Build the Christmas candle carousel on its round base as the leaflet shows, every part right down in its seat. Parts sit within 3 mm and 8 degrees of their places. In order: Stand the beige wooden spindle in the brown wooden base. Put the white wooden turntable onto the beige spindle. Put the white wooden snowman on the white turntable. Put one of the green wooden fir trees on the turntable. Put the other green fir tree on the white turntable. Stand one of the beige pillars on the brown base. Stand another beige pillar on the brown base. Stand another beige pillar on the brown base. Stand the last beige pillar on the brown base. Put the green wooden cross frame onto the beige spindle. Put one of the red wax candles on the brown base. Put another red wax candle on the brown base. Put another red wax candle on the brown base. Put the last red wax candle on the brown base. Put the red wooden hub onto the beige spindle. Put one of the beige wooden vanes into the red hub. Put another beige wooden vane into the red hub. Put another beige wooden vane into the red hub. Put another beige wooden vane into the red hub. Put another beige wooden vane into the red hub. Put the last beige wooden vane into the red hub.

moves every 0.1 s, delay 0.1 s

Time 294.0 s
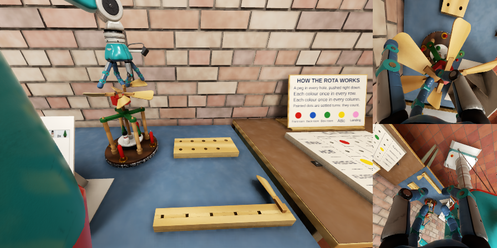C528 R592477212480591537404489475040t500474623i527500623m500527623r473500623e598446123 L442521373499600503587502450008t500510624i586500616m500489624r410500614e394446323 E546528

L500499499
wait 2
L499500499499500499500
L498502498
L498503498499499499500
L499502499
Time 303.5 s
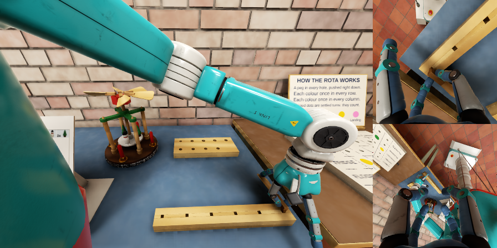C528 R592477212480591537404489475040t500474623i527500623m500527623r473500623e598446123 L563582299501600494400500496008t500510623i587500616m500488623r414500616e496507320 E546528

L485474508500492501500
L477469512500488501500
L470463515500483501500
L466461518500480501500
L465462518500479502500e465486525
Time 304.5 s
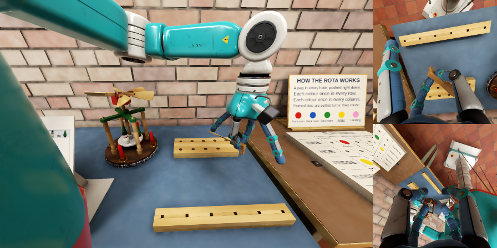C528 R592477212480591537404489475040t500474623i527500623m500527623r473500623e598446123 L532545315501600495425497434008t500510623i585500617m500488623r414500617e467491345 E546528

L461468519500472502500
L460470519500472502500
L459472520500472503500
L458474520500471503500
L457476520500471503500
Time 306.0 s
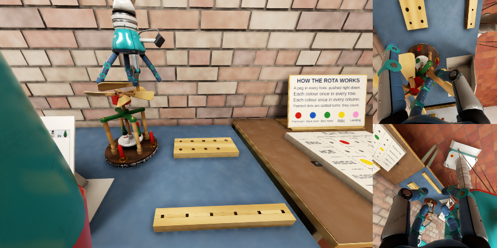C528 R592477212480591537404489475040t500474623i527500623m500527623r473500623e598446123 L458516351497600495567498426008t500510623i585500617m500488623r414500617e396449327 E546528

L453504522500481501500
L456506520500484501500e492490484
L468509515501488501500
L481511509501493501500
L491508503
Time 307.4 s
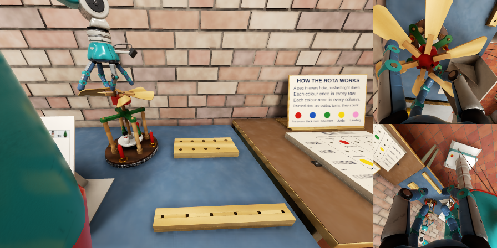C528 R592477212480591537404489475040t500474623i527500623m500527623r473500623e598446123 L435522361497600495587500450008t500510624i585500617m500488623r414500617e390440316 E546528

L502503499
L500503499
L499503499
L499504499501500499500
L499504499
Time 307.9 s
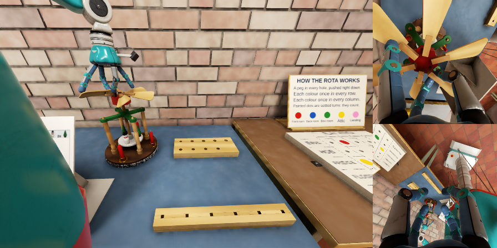C528 R592477212480591537404489475040t500474623i527500623m500527623r473500623e598446123 L435524361496600491587499451008t500510624i585500617m500488623r414500617e391442318 E546528

L499504499501500499500
L499505499502500499500
L499505499
L499504499501499499500
L499504498501500499500
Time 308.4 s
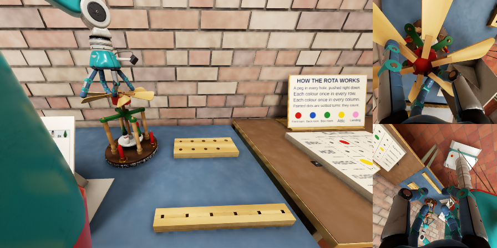C528 R592477212480591537404489475040t500474623i527500623m500527623r473500623e598446123 L435527360498600494587499451008t500510624i586500617m500488623r414500617e391442318 E546528

hold
L500498500499500500500t500495497i499500500
hold
hold
hold
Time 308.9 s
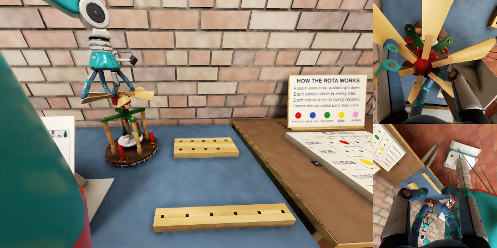C528 R592477212480591537404489475040t500474623i527500623m500527623r473500623e598446123 L435527360499600494587498451008t500510624i587500616m500488623r414500617e391441317 E546528

hold
hold
L499498500t500497498i499500501m500504498
L499497500t500499500m500501500
Lt500501500i499500500m500499500
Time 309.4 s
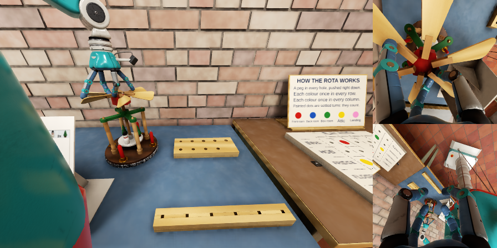C528 R592477212480591537404489475040t500474623i527500623m500527623r473500623e598446123 L435527360499600494587498451008t500510623i587500615m500488623r414500617e391441317 E546528

Lt500502500i500500499m500498500
Lt500503500i501500499m500497500
Lt500505500m500495500r499500500
Lt500506500i505500497r495500496
L500499499i507500496r493500494
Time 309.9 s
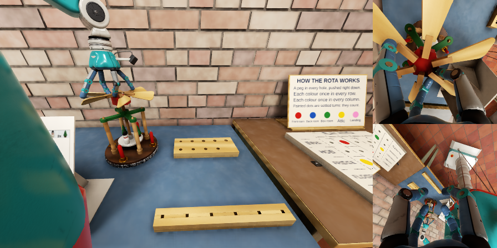C528 R592477212480591537404489475040t500474623i527500623m500527623r473500623e598446123 L435527360499600494587498451017t500515624i587500615m500484623r413500616e391441317 E546528

Li507500495r496500497
Li505500496r496500497
hold
Lr497500497
Li501500499r497500497
Lr497500497
L500497500r494500495
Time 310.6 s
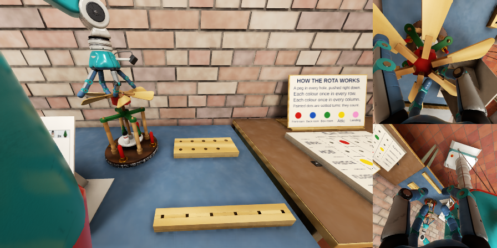C528 R592477212480591537404489475040t500474623i527500623m500527623r473500623e598446123 L435527360499600494587498451022t500518624i596500609m500482623r409500613e391441317 E546528

L500491500500499501500
L500484500500497501500
L503481502502489500500r498500498
L506484505503480500500t500495500m500504500
L508492510503474500500t500494500m500505500
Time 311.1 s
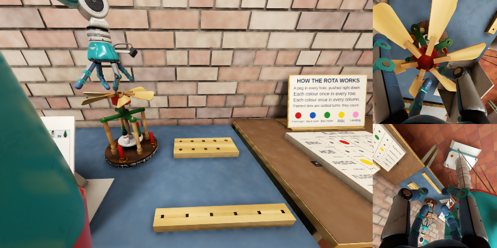C528 R592477212480591537404489475040t500474623i527500623m500527623r473500623e598446123 L436521361499600496593500462022t500518624i596500608m500482623r404500608e390440316 E546528

L508501513503473500500t500494500m500505500
L504508512503478501500t500494500m500506500
L501511508502485501500t500494500m500506500
L500507503502493500500t500494500m500506500
L499502500501498500500t500494499m500506499
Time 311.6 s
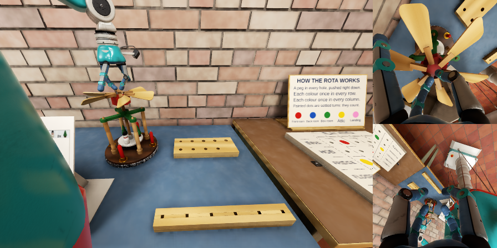C528 R592477212480591537404489475040t500474623i527500623m500527623r473500623e598446123 L439523367499600500600501500005t500508624i596500608m500489624r404500608e392442319 E546528

Lm500506499
Lm500503499
Lt500493496i498500502m500510494r502500502
Lt500492495i495500504m500512493r505500504
L500499500i495500504m500510494
Lt500497499i495500504m500505498r505500504
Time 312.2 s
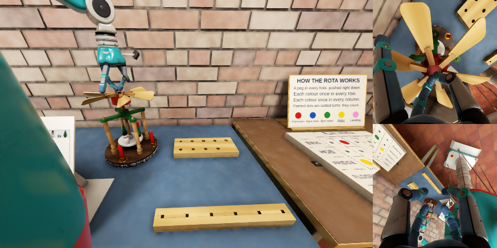C528 R592477212480591537404489475040t500474623i527500623m500527623r473500623e598446123 L438524367499600501600501501000t500503623i593500611m500494623r406500611e392442319 E546528

Lt500497499i495500504m500504498r505500504
Lt500497498i495500504r505500504
L499500500t500497498i495500503
L499503500i497500502r502500501
L499505499500500499500
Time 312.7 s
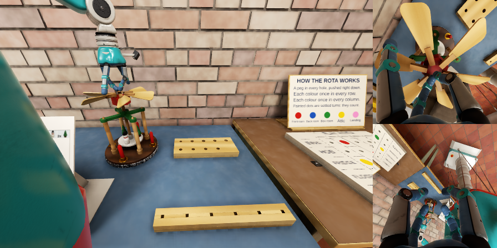C528 R592477212480591537404489475040t500474623i527500623m500527623r473500623e598446123 L438524367499600501600501501000t500504623i586500616m500494623r413500616e392443319 E546528

L500505499
L500504500
L499504500m500504497
L499505500i501500500
L500505499t500498498
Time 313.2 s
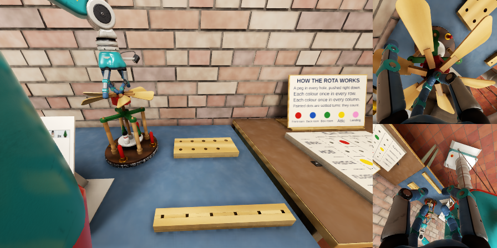C528 R592477212480591537404489475040t500474623i527500623m500527623r473500623e598446123 L438527367500600501600500501000t500504623i586500617m500494623r413500616e392443320 E546528

L500504499m500504498
L500499500i503500498
hold
Lm500503499
Li502500498m500503498
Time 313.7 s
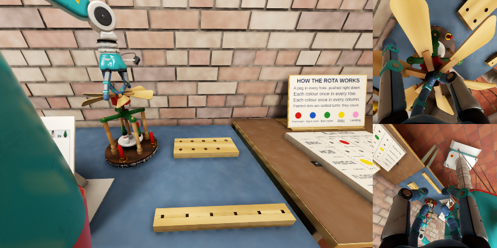C528 R592477212480591537404489475040t500474623i527500623m500527623r473500623e598446123 L438528367500600501600500501000t500504622i589500615m500494622r413500616e392444320 E546528

hold
L499499499i501500499
hold
L500492500
L500482500t500498499
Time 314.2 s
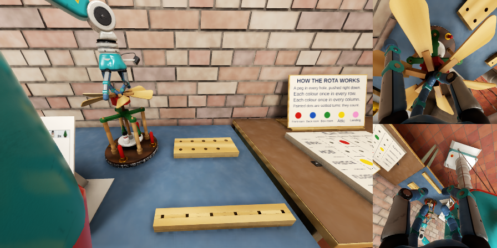C528 R592477212480591537404489475040t500474623i527500623m500527623r473500623e598446123 L438528367500600501600500501000t500504622i588500616m500494622r413500616e392444320 E546528

L499480499500503500500
L499484498500508500500
L498489496500513500500
L497493495500517500500
L495495493500521500500
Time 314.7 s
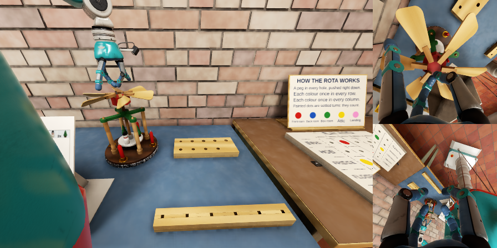C528 R592477212480591537404489475040t500474623i527500623m500527623r473500623e598446123 L438520366500600501599500486000t500504622i588500616m500494622r413500616e391441317 E546528

L494497491500525500500
L495501492500522500500
L497506495500516500500
L498506498500509500500
L499503500
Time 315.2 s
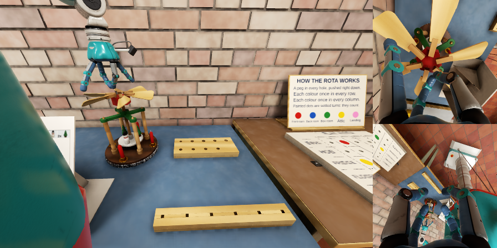C528 R592477212480591537404489475040t500474623i527500623m500527623r473500623e598446123 L435521362500600501587501451000t500504622i588500615m500494622r413500616e390438314 E546528

hold
hold
hold
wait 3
L500501499
L501503499
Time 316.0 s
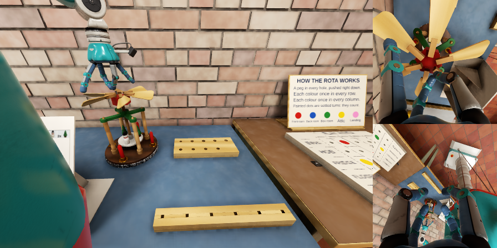C528 R592477212480591537404489475040t500474623i527500623m500527623r473500623e598446123 L435522362500600501587501450000t500504622i588500615m500494622r413500616e390438314 E546528

L501504499
L501505500
L500505500
L500504500
L500504500
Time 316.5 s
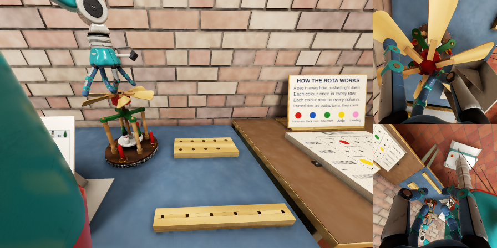C528 R592477212480591537404489475040t500474623i527500623m500527623r473500623e598446123 L436525362500600501587501450000t500504622i588500615m500494622r413500616e391439316 E546528

L500504500
L500502500
L499499500t500494497m500507497
L499499500t500488492i502500499m500516490r501500501
Lt500484489i499500500m500522484r505500503
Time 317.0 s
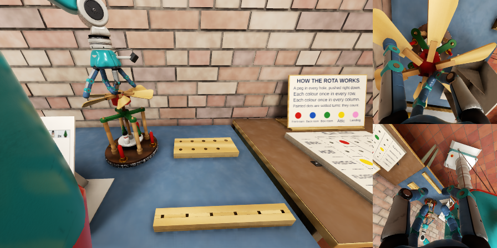C528 R592477212480591537404489475040t500474623i527500623m500527623r473500623e598446123 L436526362500600501587501450000t500504622i588500615m500495622r413500616e391440316 E546528

Li498500501r506500503
Lt500484490i496500503m500521485r506500503
Li494500504r506500503
L500497499t500484490m500522485
L500491500500501500500i498500501r504500502
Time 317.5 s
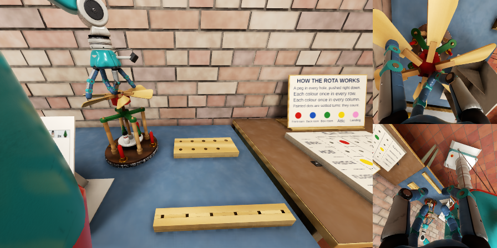C528 R592477212480591537404489475040t500474623i527500623m500527623r473500623e598446123 L436526362500600501587501450000t500503622i584500618m500496621r421500620e391440316 E546528

L500486501500505500500i498500501r503500502
L500487504500513500500t500484489i498500501m500522484
L500491508500520500500i497500501
L503495509499525501500i497500501
L505497508499525501500i497500501
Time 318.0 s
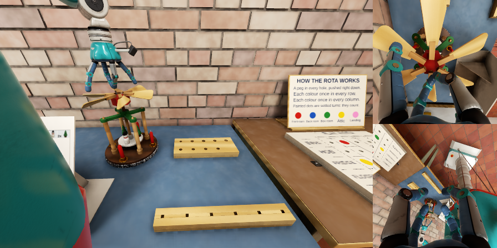C528 R592477212480591537404489475040t500474623i527500623m500527623r473500623e598446123 L436521365499600501573501432000t500503622i580500620m500496622r424500622e391439316 E546528

L504503505500521500500i496500502
L502507502500515500500t500491494i494500503m500513492r504500501
L500506500500507500500t500498499i494500503m500502499
Lt500499498i501500500m500502498r498500499
L500500499t500498498i506500497m500502498r492500496
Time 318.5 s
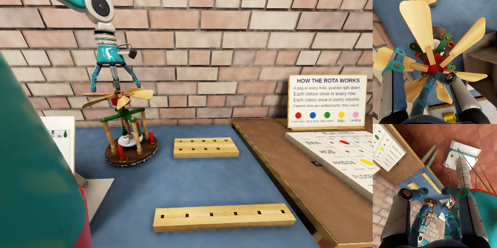C528 R592477212480591537404489475040t500474623i527500623m500527623r473500623e598446123 L438523367499600500551501414000t500504623i573500623m500494623r428500623e392442319 E546528

Lt500498498i509500495r490500495
Li508500495r491500496
Li506500496r494500497
Li505500497r496500498
hold
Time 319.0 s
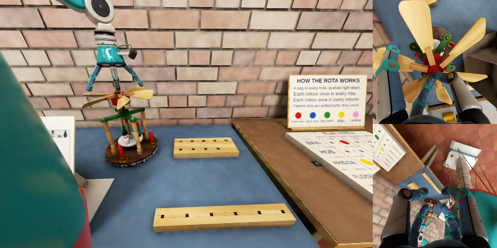C528 R592477212480591537404489475040t500474623i527500623m500527623r473500623e598446123 L438523366499600500551501414000t500505622i583500617m500494622r416500618e392442319 E546528

hold
L500501500r499500499
L500504500
L499505500500501499500
L499505499
L499504499501500500500
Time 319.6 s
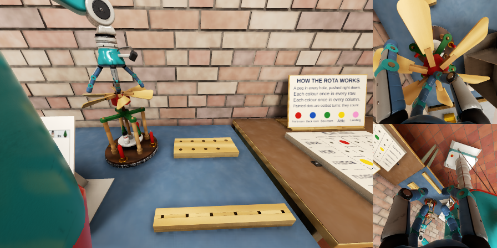C528 R592477212480591537404489475040t500474623i527500623m500527623r473500623e598446123 L438525366499600500551501414000t500505622i586500616m500494622r414500616e392443319 E546528

L500504499
L500505500
L500505500
L500504499
hold
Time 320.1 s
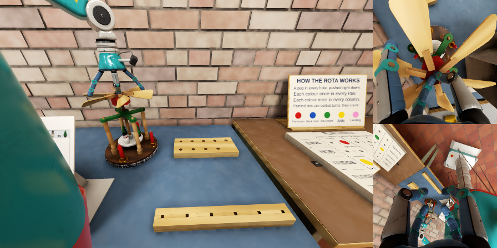C528 R592477212480591537404489475040t500474623i527500623m500527623r473500623e598446123 L438528366499600501551501414000t500505622i586500616m500494622r414500616e392443320 E546528

L499499500
Lm500502499
L500499500
hold
hold
